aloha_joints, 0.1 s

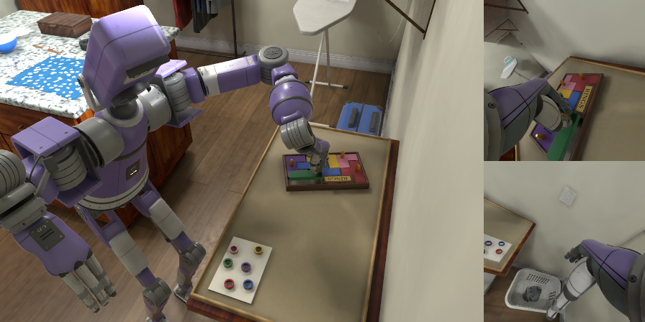R joints 119 87 -45 125 -86 98 -143, 378 -339 298, 0 0 -100, 100 0 0, 96, tips 15 -12 123, 21 106 124, 4 106 125, -13 107 122. L joints 130 56 -109 108 68 -108 136, 489 337 80, 1 1 -100, -6 -100 -1, 4, tips 16 -36 124, 25 -53 125, 7 -57 125, -10 -43 56. Torso joints 408. Base. Camera 818 -436 854, -47 58 -67, 81 59 -5
[2.274, 0.973, -1.897, 1.891, 1.193, -1.877, 2.379, 0.04, 0.016, -0.036, 0.124, 0.025, -0.053, 0.125, 0.007, -0.057, 0.125, -0.010, -0.043, 0.056, 2.085, 1.523, -0.791, 2.182, -1.502, 1.718, -2.489, 1.00, 0.015, -0.012, 0.123, 0.021, 0.106, 0.124, 0.004, 0.106, 0.125, -0.013, 0.107, 0.122, 0.408, 0.000, 0.000, 0.000]

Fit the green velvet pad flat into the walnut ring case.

[2.261, 0.971, -1.904, 1.888, 1.190, -1.864, 2.384, 0.00, 0.017, -0.047, 0.121, 0.023, -0.049, 0.124, 0.006, -0.051, 0.123, -0.010, -0.043, 0.056, 2.081, 1.527, -0.795, 2.184, -1.503, 1.711, -2.490, 1.00, 0.015, -0.012, 0.123, 0.021, 0.106, 0.124, 0.004, 0.106, 0.125, -0.013, 0.107, 0.122, 0.409, 0.000, 0.000, 0.000]
